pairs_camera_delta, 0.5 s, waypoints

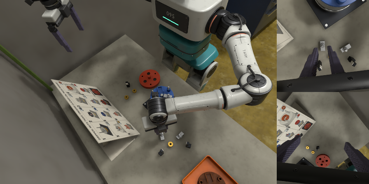R -293 -250 786, 17 49 86, 23 -86 45, 128. L 105 179 786, 17 48 86, 96 -28 -3, 27. Base. Camera 866, -16 -49 -86

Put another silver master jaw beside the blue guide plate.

R: position x=+0 y=+0 z=+0 | L: position x=+10 y=+34 z=+56 rotation rx=+0.3 ry=+2.0 rz=+3.7
